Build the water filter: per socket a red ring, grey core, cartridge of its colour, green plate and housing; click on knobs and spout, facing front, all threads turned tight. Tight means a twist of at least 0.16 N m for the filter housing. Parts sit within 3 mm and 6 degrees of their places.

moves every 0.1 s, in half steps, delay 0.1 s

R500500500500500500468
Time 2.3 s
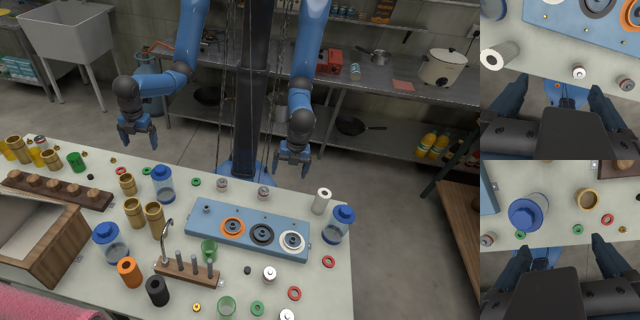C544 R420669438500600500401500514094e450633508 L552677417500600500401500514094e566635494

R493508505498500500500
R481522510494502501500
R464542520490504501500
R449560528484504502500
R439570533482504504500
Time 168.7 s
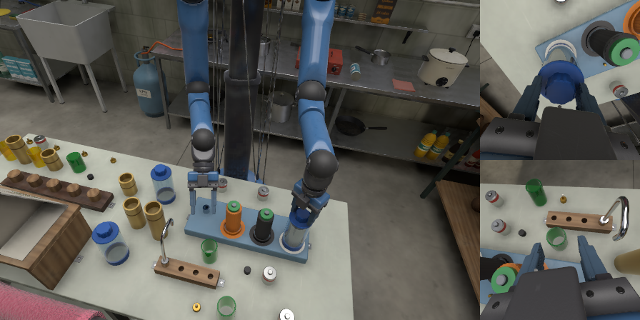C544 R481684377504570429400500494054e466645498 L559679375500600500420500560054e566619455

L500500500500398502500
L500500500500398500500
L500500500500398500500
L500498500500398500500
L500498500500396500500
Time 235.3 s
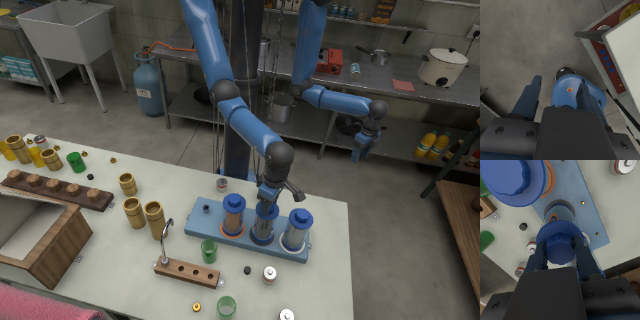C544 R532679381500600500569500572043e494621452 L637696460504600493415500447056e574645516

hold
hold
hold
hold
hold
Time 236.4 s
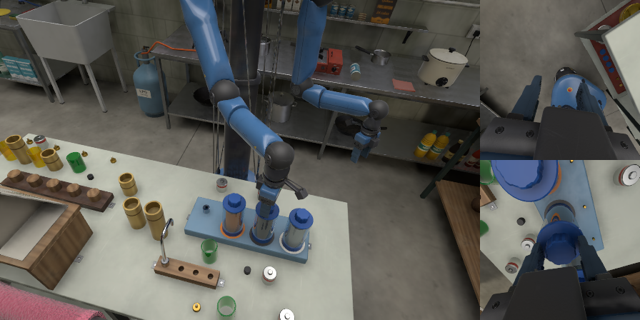C544 R532679381500600500524500597054e494620452 L637695460504600493415500447056e574645516

R500500500500398500500
R500498500500396500500
R500498500500396500500
R498500500500398500500
R498500500500398500500
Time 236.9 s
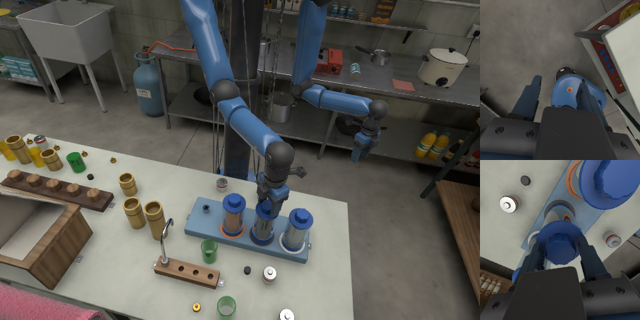C544 R532679381500600500433500574054e494621452 L637695460504600493415500447056e574645516

R500500502500398500500
R500498502500396500500
R500498500500396500500
R500500500500398500500
R500500500500398500500
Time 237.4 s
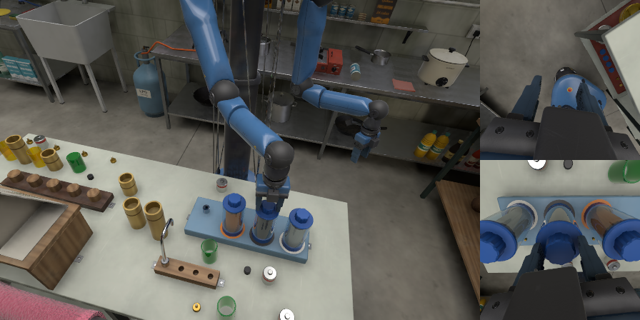C544 R532679381500600500401500486054e494621452 L637695460504600492415500447056e574645516

R500500500500398500500
R500500500500398500500
R500500500500396500500
R500498500500396500500
R500498500500398502500
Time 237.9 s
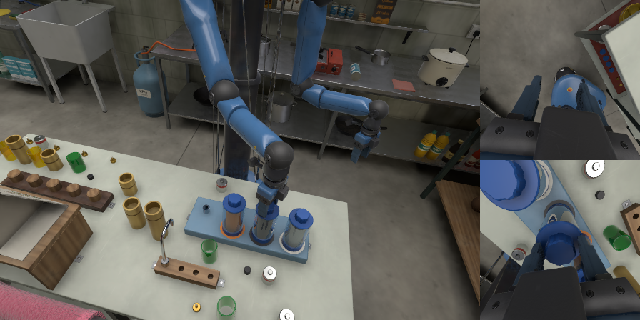C544 R532679381500600500447500415054e494621452 L637695460504600493415500447056e574645516

R500500500500398502500
R500500502500398500500
R498500502500398500500
R498500500500398500500
R500498500500396500500
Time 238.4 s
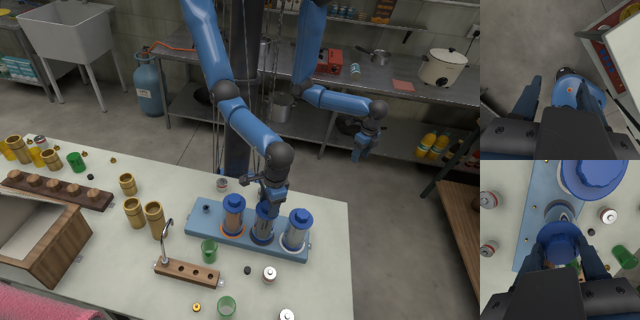C544 R532679381500600500549500413054e494621452 L637696460504600493415500447056e574645516

R500498500500396500500
R500500500500398500500
R500500500500398500500
R500498500500396500500
R500498500500404500500
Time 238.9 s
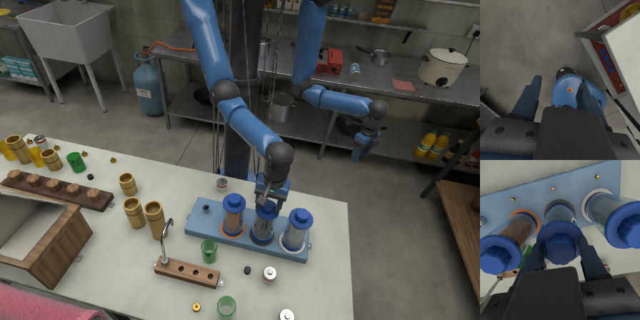C544 R532679381500600500600500491054e494621452 L637695460504600493415500447056e574645516

R500500500500440500500
hold
hold
R500498500500500500460
R500498502500500500460
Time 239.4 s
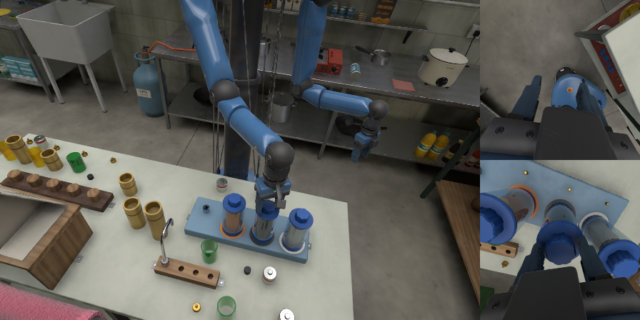C544 R532679381500600500596500527054e494621452 L637695460504600493415500447056e574645516

R500500502500500500460
hold
R500500500500500500460
R500500500500500500490
R500500500500508500490
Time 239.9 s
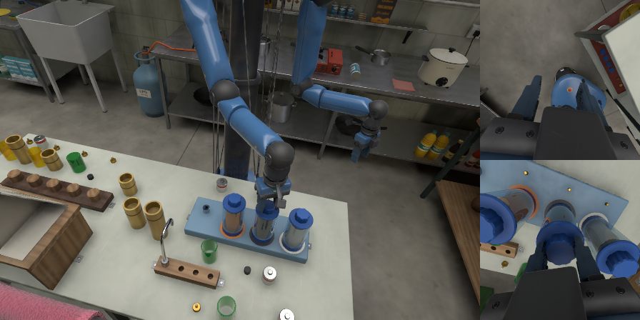C544 R532679381500600500596500528043e494621452 L637695460504600492415500447056e574645516

R500500500500544500490
R500500500500582500500
R500500500500598500500
R498500500500602500500
R498500500500604500500
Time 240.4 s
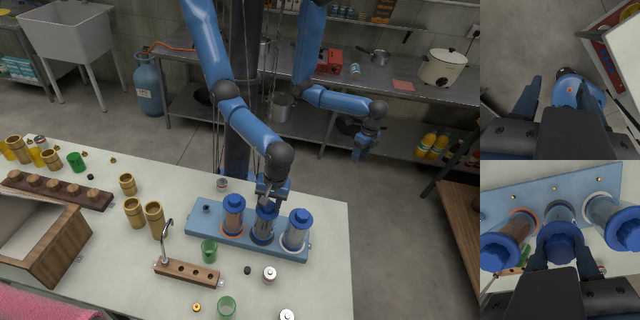C544 R532679381500600500595500467043e494620452 L637695460504600492415500447056e574645516

R500500500500602500500
R500500500500602500500
R498500500498602500500
R498500500498604500500
R498500500498604500500
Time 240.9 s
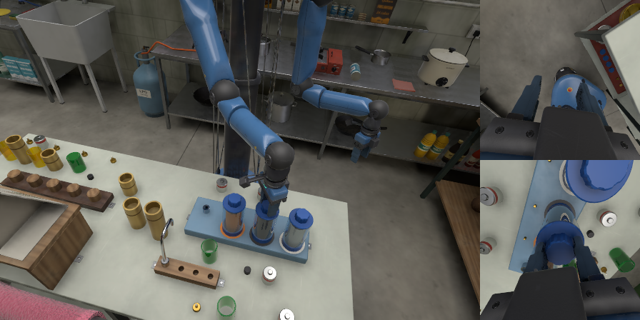C544 R532679381500600500526500404043e494620452 L637696460504600493415500447056e574645516

R498500500498602500500
R498500500498602500500
R498500500498602500500
R498500500498602500500
R498500500500602500500
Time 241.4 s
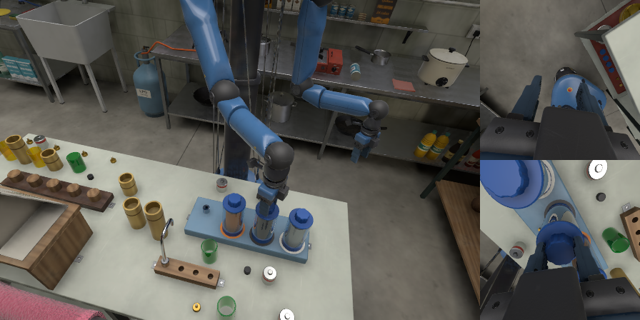C544 R532679381500600500428500431043e494621452 L637696460504600493415500447056e574645516

R498500500500604500500
R498500500500604500500
R498500500500602502500
R498500500500602502500
R498500500500602500500
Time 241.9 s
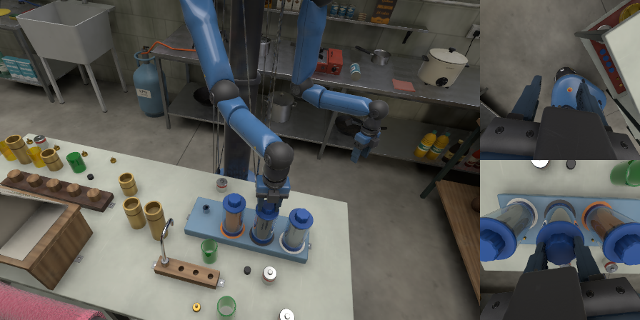C544 R532679381500600500401500511043e494621452 L637696460504600492415500447056e574645516

R498500500500604500500
R498500500500604500500
R500500500500602500500
R500500500500602500500
R500500500500602500500
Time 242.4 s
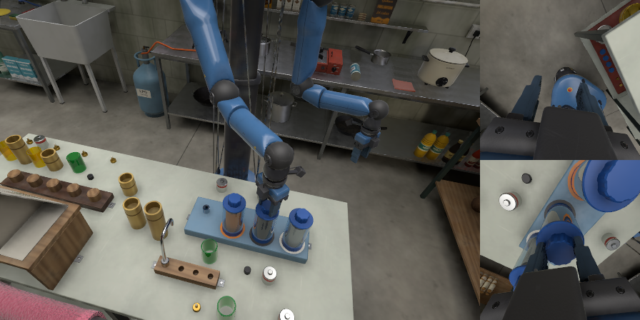C544 R532679381500600500462500593043e494621452 L637695460504600492415500447056e574645516

R500500500500602500500
R498500500500604500500
R498500500500604500500
R500500500500602500500
R500500500500596500511
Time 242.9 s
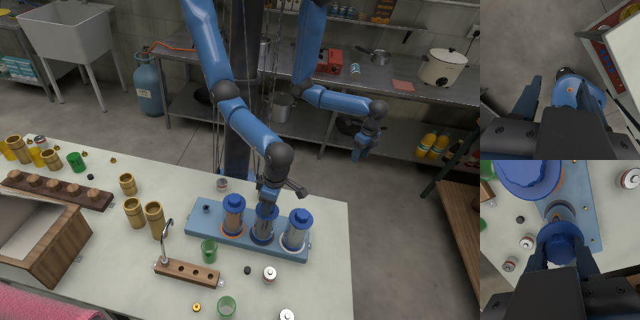C544 R532680381500600500547500588043e494621452 L637696460504600492415500447056e574645516

R500500500500560500500
hold
hold
R500500500500500500500
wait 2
R498498500500456500500
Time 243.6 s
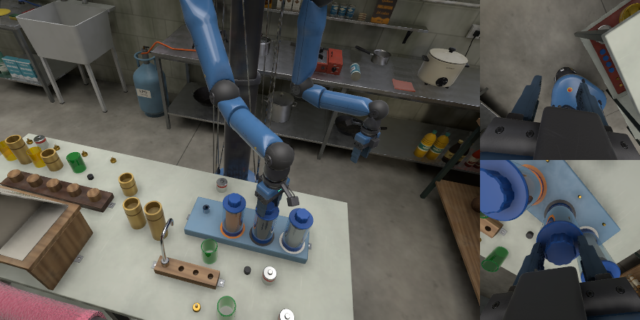C544 R532680381500600500575500566054e494621452 L637696460504600493415500447056e574645516

R500498500500414500500
R500500500500398500500
R500500500500396500500
R500500500500398500500
R500500502500398500500
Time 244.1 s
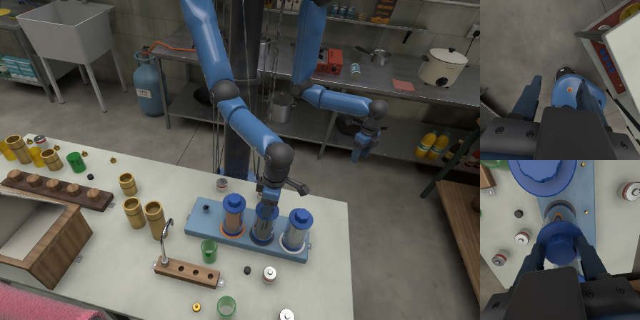C544 R532680381500600499505501600054e494621452 L637695460504600493415500447056e574645516

R500500502500398500500
R500498500500398500500
R500498500500396500500
R500500500500396500500
R498500500500398502500
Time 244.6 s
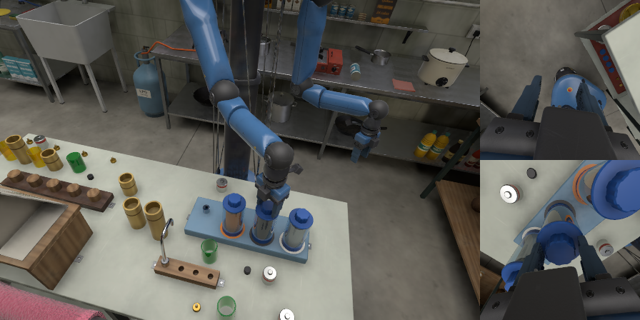C544 R532680381500600499420501560054e494621452 L637695460504600493415500447056e574645516

R498498500500398502500
R500498500500398500500
R500500500500398500500
R500500500500398500500
R500500502500398500500
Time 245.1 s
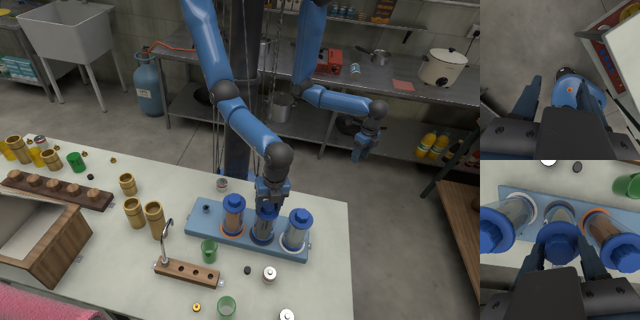C544 R532680381500600499403500477054e494621452 L637695460504600493415500447056e574645516

R500498500500396500500
R500500500500396502500
R500500500500398502500
R500500502500398500500
R500498500500398500500
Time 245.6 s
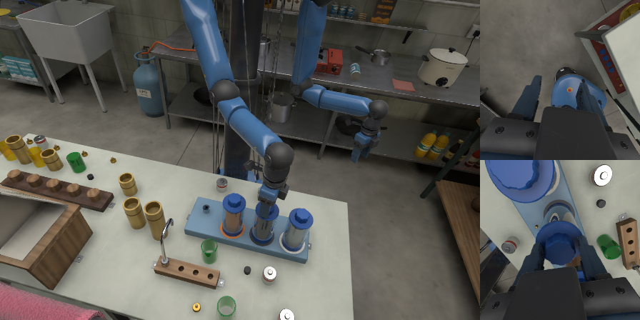C544 R532680381500600500464500407054e494621452 L637695460504600493415500447056e574645516

R500500500500398500500
R500500500500396500500
R498500500500396500500
R498498500500398500500
R500498502500398500500
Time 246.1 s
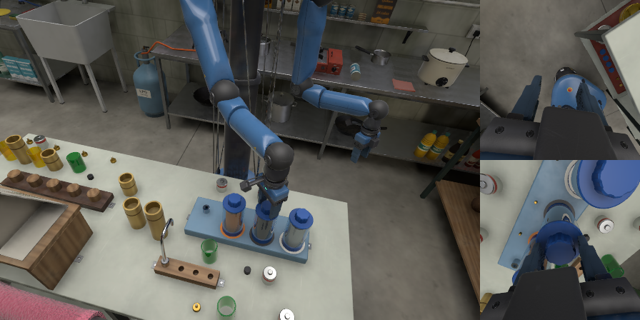C544 R532680381500600500557500418054e494621452 L637695460504600493415500447056e574645516

R500500502500398500500
R500500500500398500500
R500500500500396500500
R500498500500404500500
R500500500500440500500
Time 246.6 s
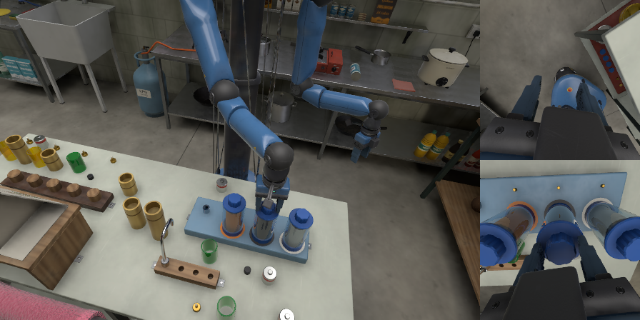C544 R532680381500600500600500501054e494621452 L637695460504600493415500447056e574645516

hold
hold
R500498500500500500460
R500498502500500500460
R500500502500500500460
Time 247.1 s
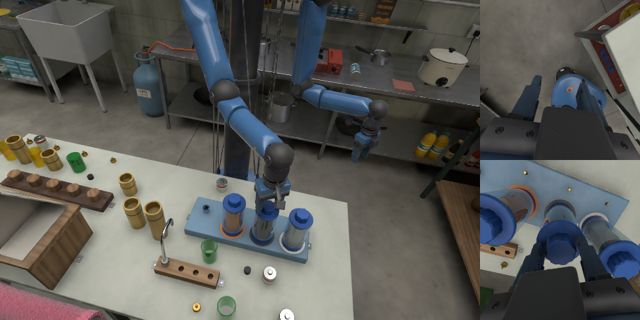C544 R532680381500600500596500528054e494620451 L637695460504600493415500447056e574645516

hold
R500500500500500500460
R500500500500500500490
R500500500500508500490
R498500500500544500490
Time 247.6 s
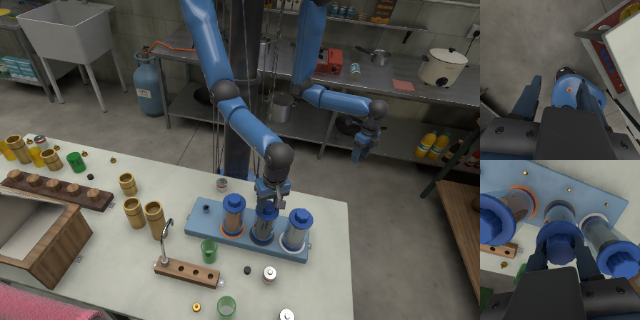C544 R532680381500600500596500528043e494621452 L637695460504600492415500447056e574645516

R498500500500582500500
R500500500500600500500
R500500500500602500500
R500500500500602500500
R498500500500602500500
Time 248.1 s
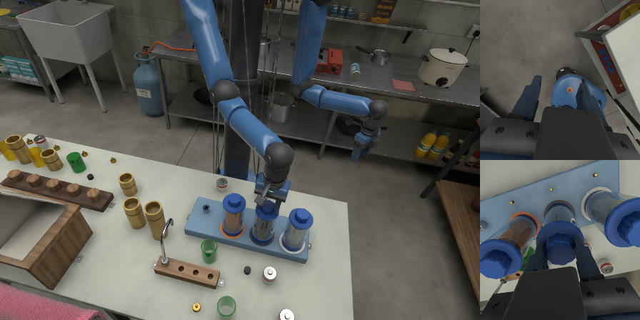C544 R532680381500600500591500458043e494621452 L637695460504600492415500447056e574645516

R498500500500602500500
R498500500500604500500
R498500500500604500500
R498500500500602500500
R498500500500602500500
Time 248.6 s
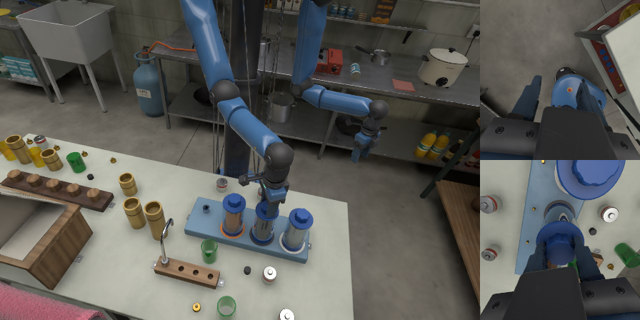C544 R532680381500600500507500400043e494621452 L637696460504600493415500447056e574645516

R498500500500604500500
R498500500500602500500
R498500500500602500500
R498500500500604500500
R498500500500604500500
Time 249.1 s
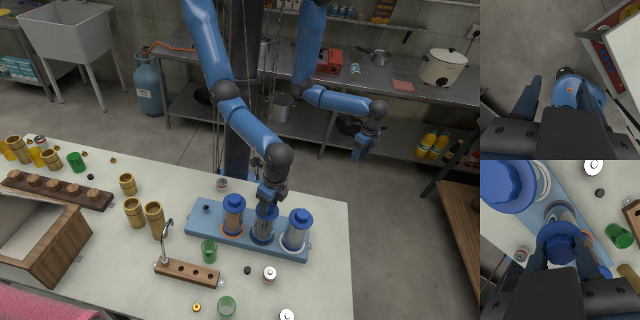C544 R532680381500600500428500431043e494621452 L637696460504600493415500447056e574645516

R498500500500602500500
R498500500500602500500
R498500500500602500500
R498500500500602500500
R500500500500604500500
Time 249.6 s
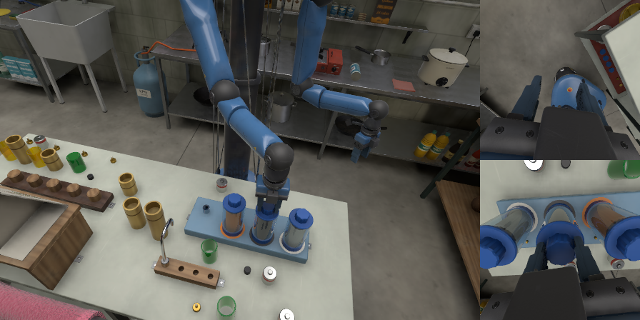C544 R532680381500600500402500521043e494621452 L637696460504600493415500447056e574645516

R500500500500604500500
R498500500500602500500
R498500500500602500500
R500500500500602500500
R500500500500602500500
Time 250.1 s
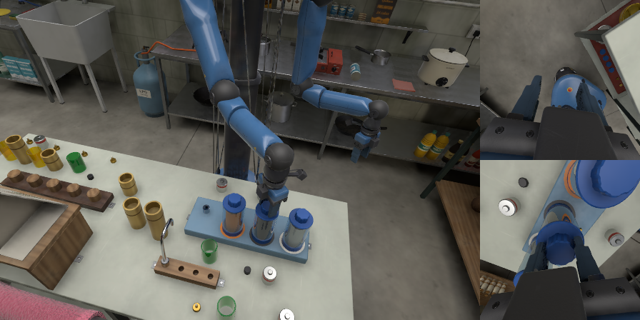C544 R532680381500600500462500593043e494621452 L637696460504600493415500447056e574645516

R500500500500604500500
R500500500500604500500
R500500500500602500500
R500500500500596500500
R498500500500564500500
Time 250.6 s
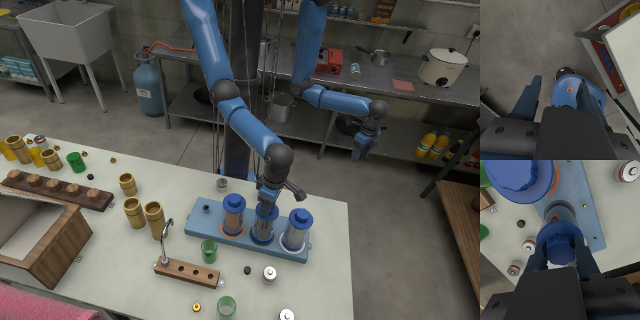C544 R532680381500600500554500584044e494621452 L637695460504600492415500447056e574645516

R498500500
R500500500500514500500
hold
hold
R500500500500506500513
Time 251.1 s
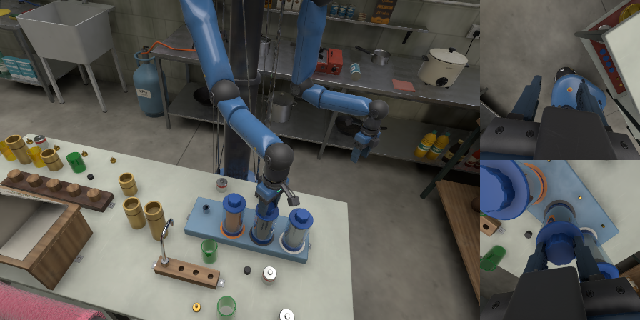C544 R532680381500600500573500568043e494621452 L637695460504600492415500447056e574645516

hold
hold
hold
hold
hold
hold
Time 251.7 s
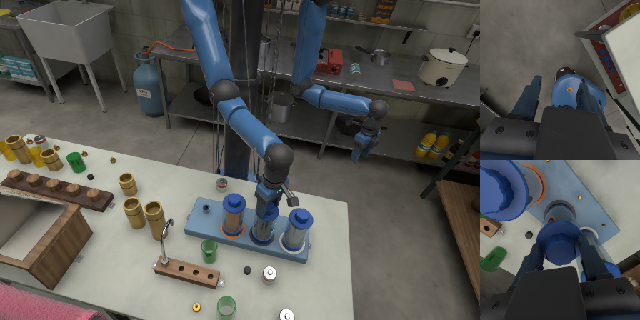C544 R532680381500600500575500566056e494621452 L637695460504600493415500447056e574645516

hold
R500476500
R496456500500500500486
R485452508500496500500
R466460516498490502500
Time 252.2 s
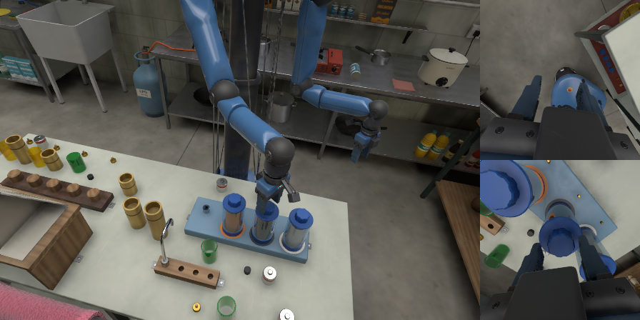C544 R531674381500600500575500566056e494621452 L637696460504600493415500447056e574645516

R438478525496480504500
R416496536496472504500
R402506542497470506500
R398508544497468506500
R396508544497466506500
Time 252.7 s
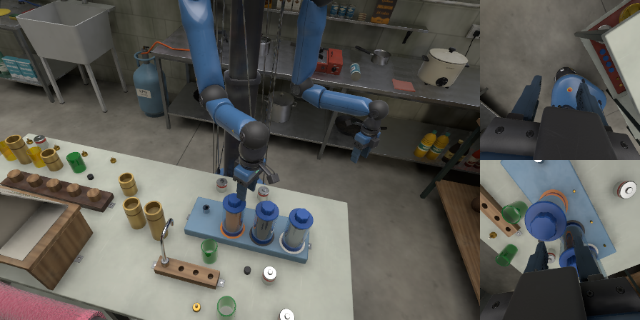C544 R508671391497600495556506583042e481634465 L637695460504600492415500447056e574645516

R396510542499468506500
R398512542501472506500
R396514540501476508500
R396516540501478508500
R396516540503478508500
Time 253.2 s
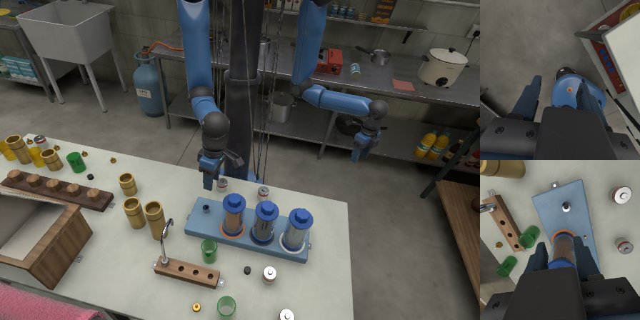C544 R480674402493599493532509594042e469641481 L637695460504600492415500447056e574645516

R398516538503480508500
R398518538503480508500
R396518538503480508500
R396516538503480508500
R396516538503478508500
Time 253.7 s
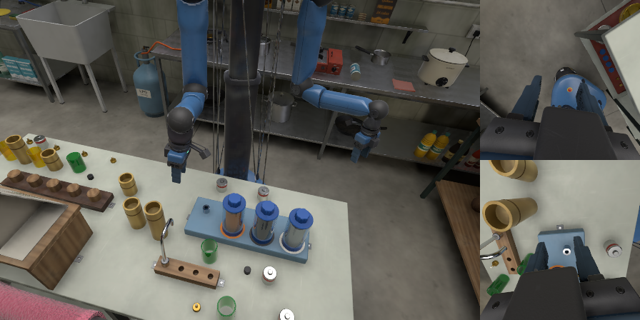C544 R454679412488599494514508599042e464644491 L637695460504600492415500447056e574645516

R398518538503478508500
R398518538501480508500
R395516536501480508500
R395516536503480508500
R395518536503480508500
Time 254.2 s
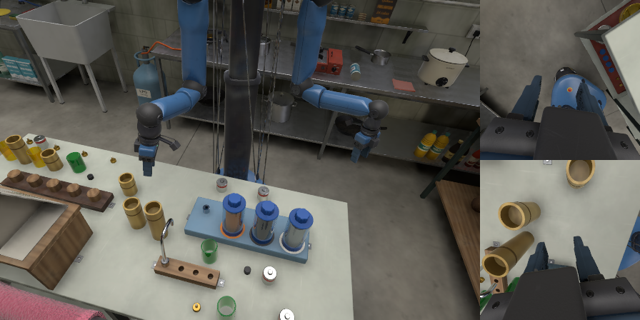C544 R425683422484598492494507600042e462645499 L637695460504600492415500447056e574645516

R395518536503480508500
R396518538503480508500
R395518536501478510500
R397520536501478510500
R397524536503480508500
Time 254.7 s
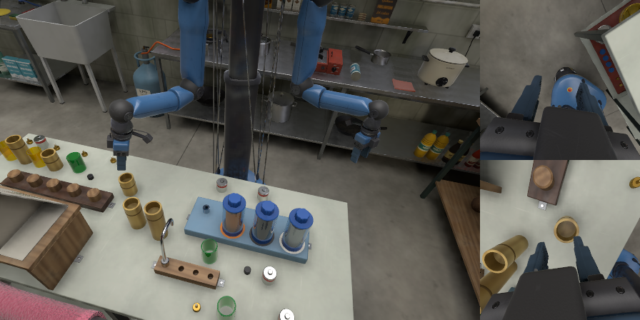C544 R397689433479597491474504596042e459645500 L637695460504600492415500447056e574645516

R399532534503480508500
R403542531501474508500
R405550531499468508500
R411556528497466506500
R417562528495466507500
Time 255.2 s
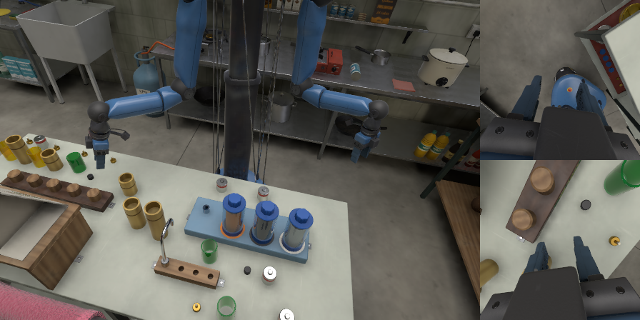C544 R371700442476596486451500587042e451644497 L637695460504600492415500447056e574645516

R420566525495468507500
R428564522497470506500
R446550516499476506500
R463534510498484504500
R480516504498492502500
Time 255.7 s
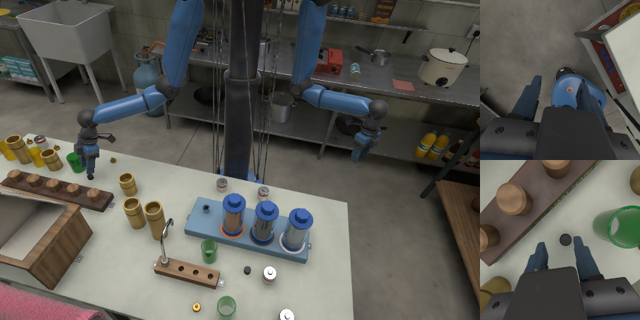C544 R352717448476594476428500570042e436640494 L637695460504600492415500447056e574645516

hold
L502500500
hold
R502502500
R500518500
